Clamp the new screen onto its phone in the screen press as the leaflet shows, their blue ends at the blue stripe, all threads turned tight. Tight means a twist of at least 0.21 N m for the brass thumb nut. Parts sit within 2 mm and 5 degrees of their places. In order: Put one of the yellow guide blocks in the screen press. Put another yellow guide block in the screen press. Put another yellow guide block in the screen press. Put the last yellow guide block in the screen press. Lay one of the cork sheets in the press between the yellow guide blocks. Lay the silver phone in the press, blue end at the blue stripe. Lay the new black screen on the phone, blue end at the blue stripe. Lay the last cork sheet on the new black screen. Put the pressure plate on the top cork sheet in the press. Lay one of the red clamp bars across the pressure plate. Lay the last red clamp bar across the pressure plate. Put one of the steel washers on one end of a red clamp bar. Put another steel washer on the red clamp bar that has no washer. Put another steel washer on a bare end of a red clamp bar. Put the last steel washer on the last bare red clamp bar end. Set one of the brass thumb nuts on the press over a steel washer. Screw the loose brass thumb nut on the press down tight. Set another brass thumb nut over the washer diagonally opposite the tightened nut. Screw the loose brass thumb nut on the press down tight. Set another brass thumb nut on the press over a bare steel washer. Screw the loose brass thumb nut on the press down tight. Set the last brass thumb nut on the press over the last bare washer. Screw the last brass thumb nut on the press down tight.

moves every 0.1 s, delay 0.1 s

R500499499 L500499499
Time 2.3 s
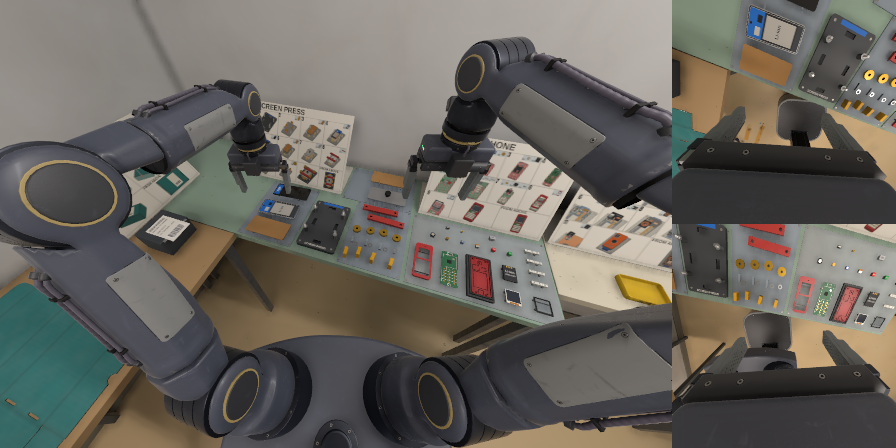C552 R554585334500600500600500496110e580534260 L454606360500600500600500496110e433538286

B504501496
B514504487
B528508476
B541512465
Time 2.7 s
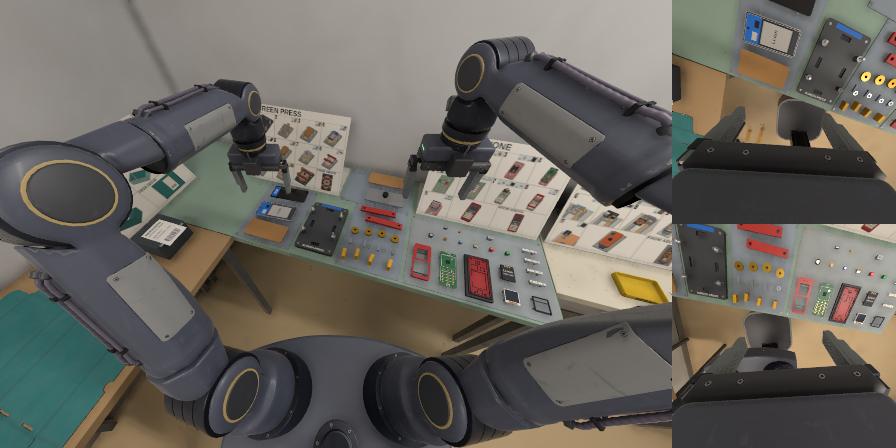C551 R554585334500600500600500496110e580534262 L454606361500600500600500496110e433538287

R499501502 B551514456
B557516449
B557515449
B557515450
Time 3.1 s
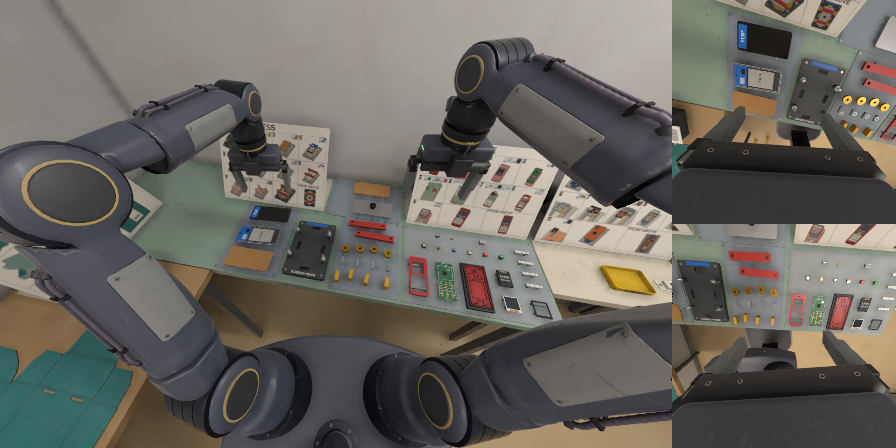C552 R554585334500600500600500496110e581534259 L455606361500600500600500496110e433538281

B550514456
B541512463
B530508473
B515504487
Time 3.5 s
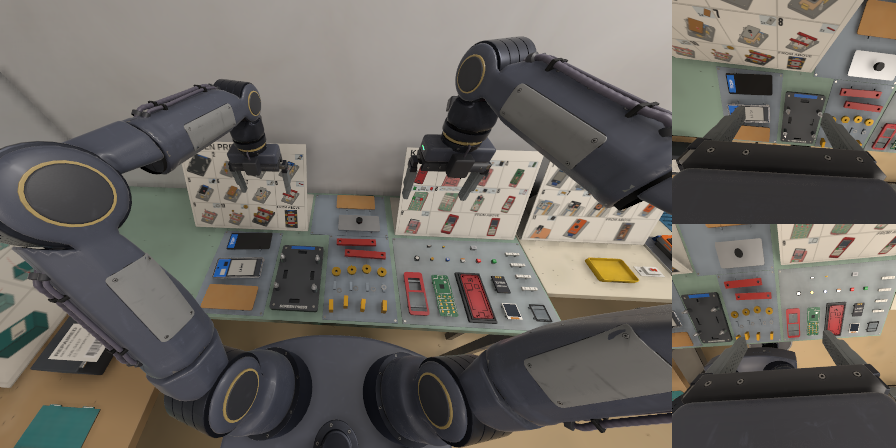C552 R554585333500600499600500496110e581534258 L455606360500600499600500496110e433538284

hold
hold
hold
hold
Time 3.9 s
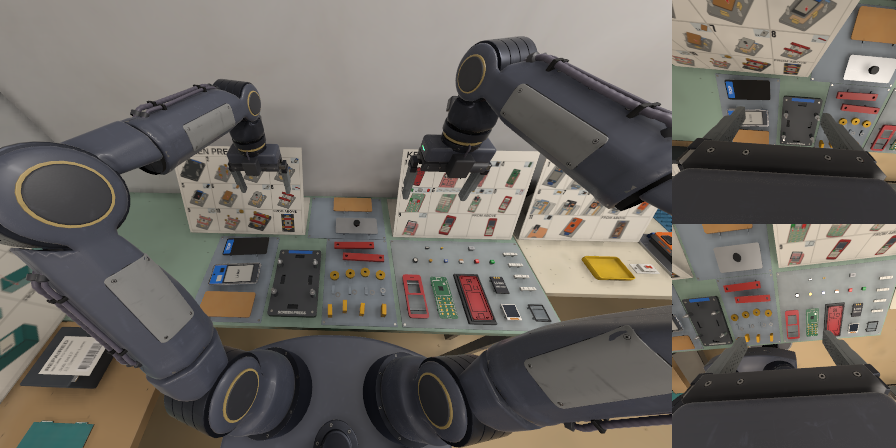C552 R554585333500600500600500496110e580534260 L454606360500600500600500496110e433538285

hold
hold
hold
R494508494500500500460 L491503493
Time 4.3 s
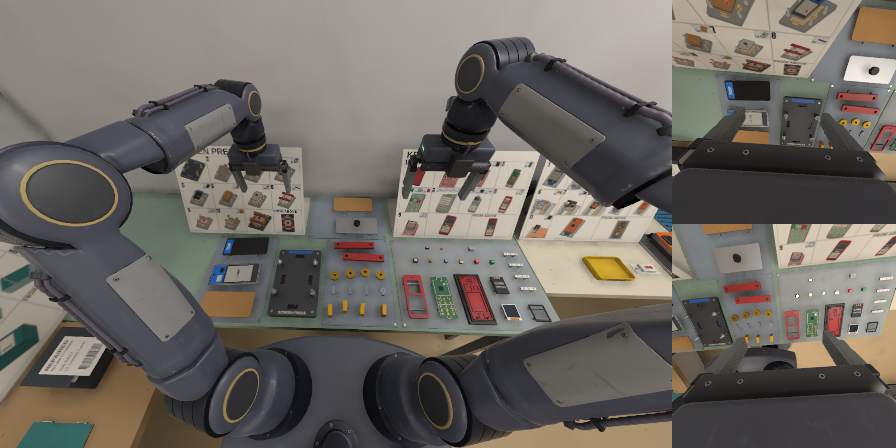C552 R554585334500600500600500496110e580534260 L454606360500600500600500496110e433538286

R487519490500500500460 L480508487
R480528484500500500460 L468512481
R476534481500500500460 L462515477
R473539479500500500460 L458517474
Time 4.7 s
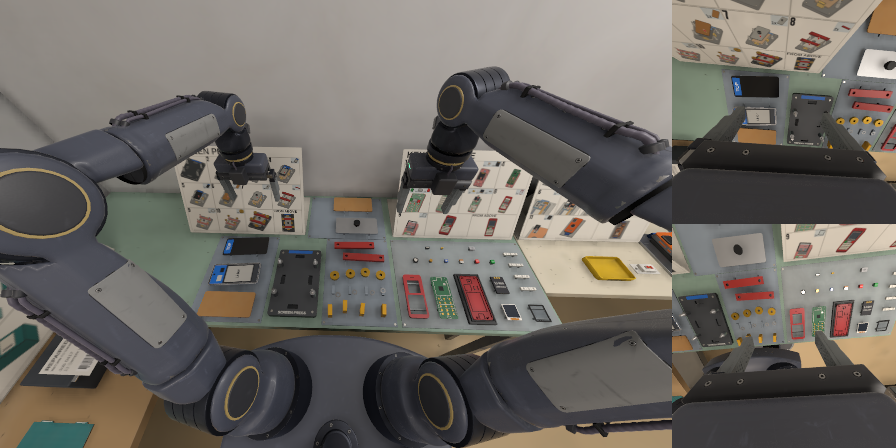C552 R546596328500600500600500496074e580534258 L442611353500600500600500496110e428536278

R472539479501500500460 L458517474
R472539479501500500460 L457517474
R473539479500500501470 L457517474
R474539480 L458516474
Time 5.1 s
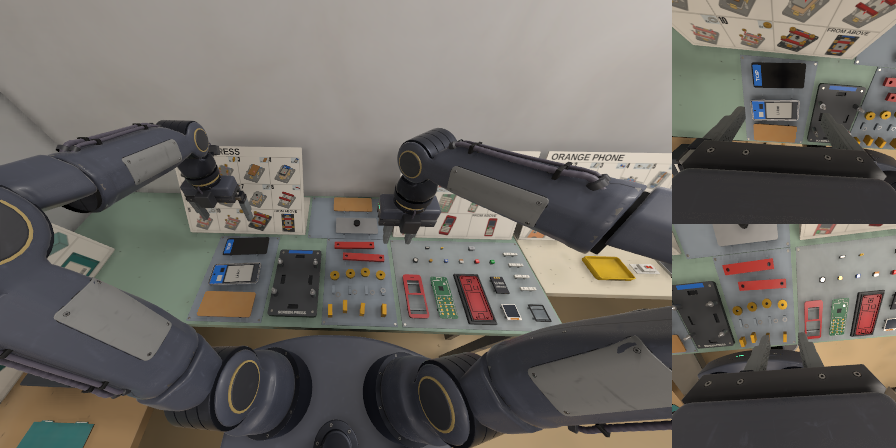C552 R536612321501600500600499496033e580533258 L426618344500600500600500496110e425535271

R473539479 L458517474
R473539479 L458517474
R473539479 L458516474
R473539479 L458516474
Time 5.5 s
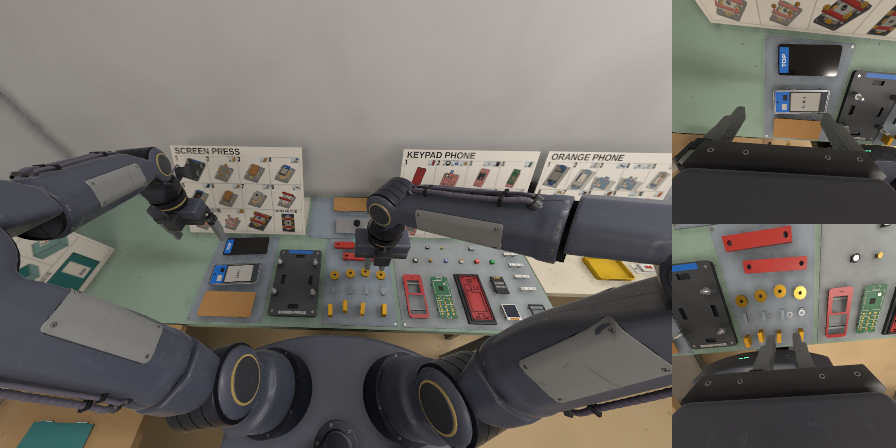C552 R524629312500600500600500496024e577534265 L408626333500600500600500496110e422535264

R474538479 L462515476
R474538479 L469512480
R476535481 L478508486
R482527485 L490504493
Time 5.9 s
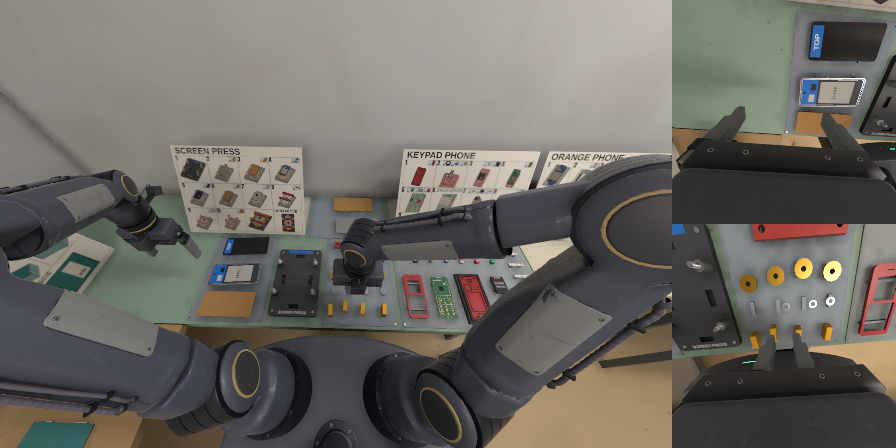C552 R513646304500600500600500496024e568535278 L393632325500600500600500496110e422535262

R488519489 L497501497
R494509494
hold
hold
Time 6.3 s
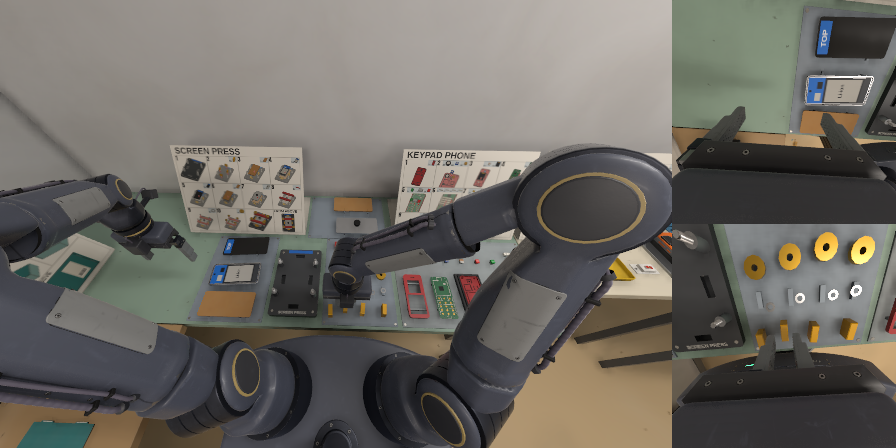C552 R508653300500600500600500496024e560537285 L391633323500600500600500496110e421535262

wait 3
R501499499 L502498498
hold
hold
R501499499
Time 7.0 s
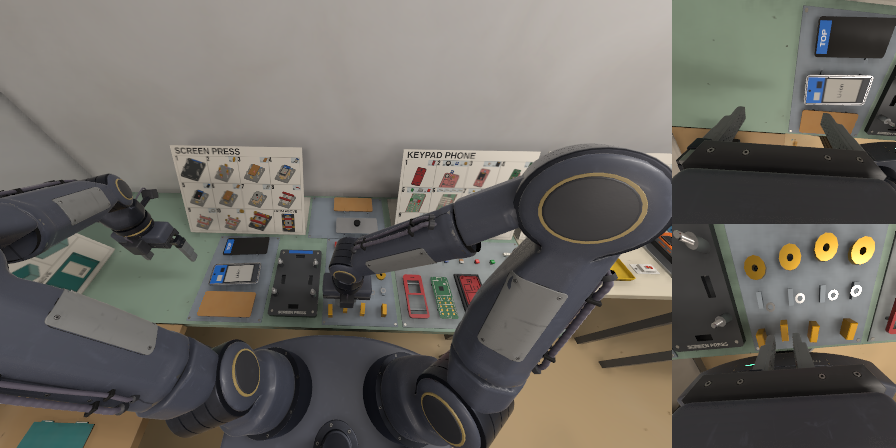C552 R508653300500600500600500496024e560537285 L392632323500600500600500496110e421535262

hold
R501501499
R501509499501501500500
R501518499
R501520499
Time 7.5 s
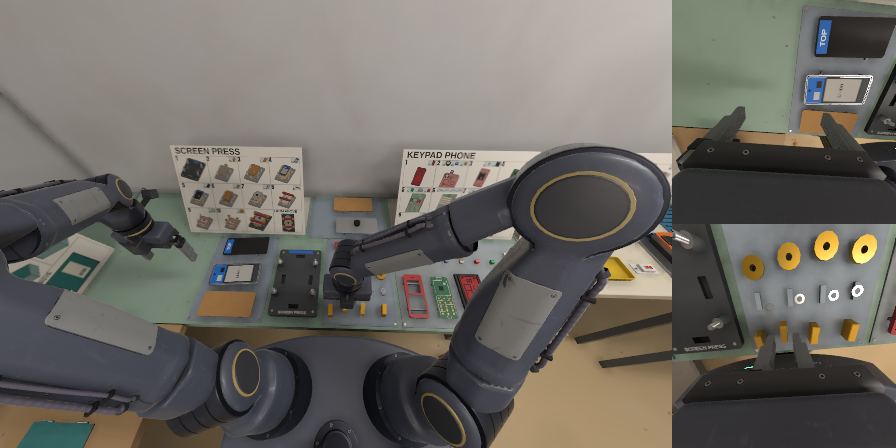C552 R508656300500600501600500495024e557538287 L392632323500600500600500496110e421535262

R501517499
R501509499
hold
hold
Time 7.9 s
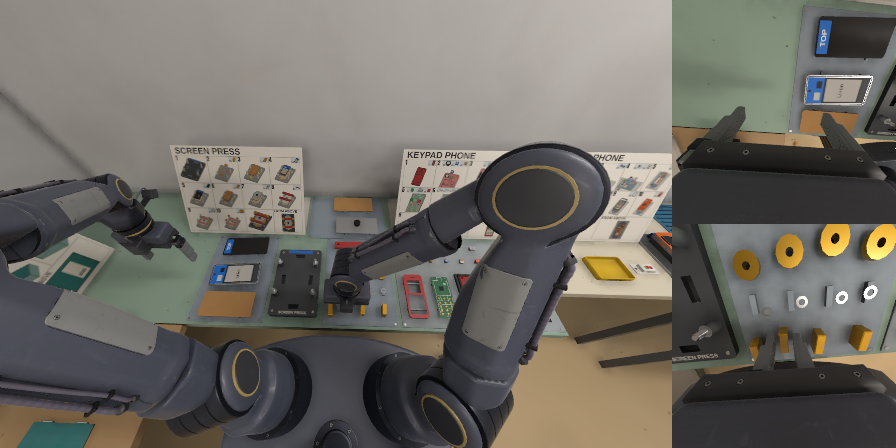C552 R509661300500600501600500495024e554539290 L392632323500600500600500496110e421535262

R501499499500500499476
hold
hold
hold
hold
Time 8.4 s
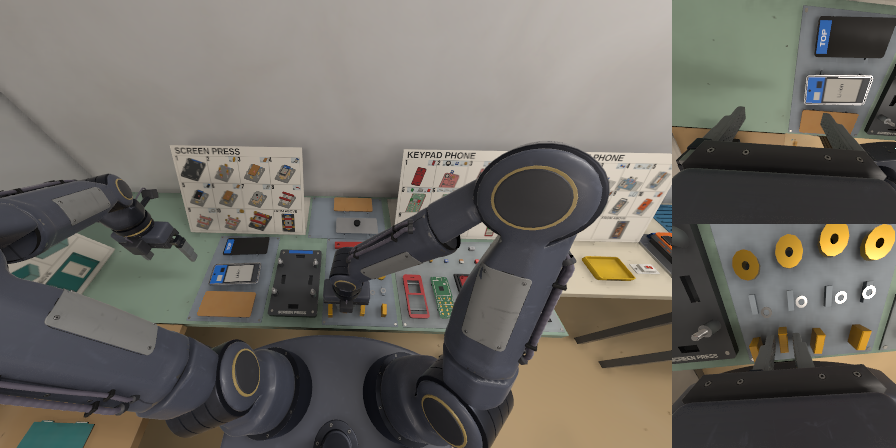C552 R509661300501600500600499495024e553539290 L392632323500600500600500496110e421535262

hold
R500498499
R499488500
R496477503
